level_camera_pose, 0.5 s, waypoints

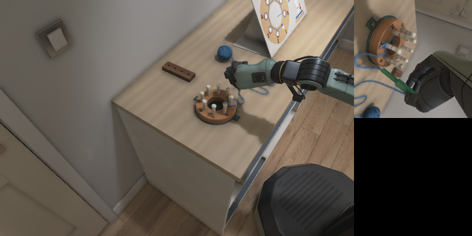R 161 598 668, -18 38 91, -96 13 -25, 12, tips 20 41 148, 31 73 149, 9 71 150, -13 51 68. Base. Camera 1539, -7 79 61, 100 9 0
R540650417482538591404513475012t500500500i500500500m500500500r500500500 B500500500

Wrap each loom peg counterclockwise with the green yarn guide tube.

R543650409488514598401506487000t501517495i499493498m499490496r500499500
